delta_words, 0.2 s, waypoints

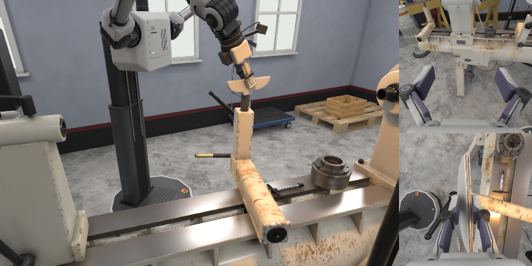R 146 180 771, 42 87 27, 41 9 -91, 19. L 267 153 1470, 47 26 -84, -88 11 -46, 96. Camera 1382, 0 41 91, 100 1 0

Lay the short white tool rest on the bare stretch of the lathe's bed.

R left 2 up 107 near 3 tipnear 1 cw 1 tipright 1 close 18 L left 2 up 1 away 3 tipaway 0
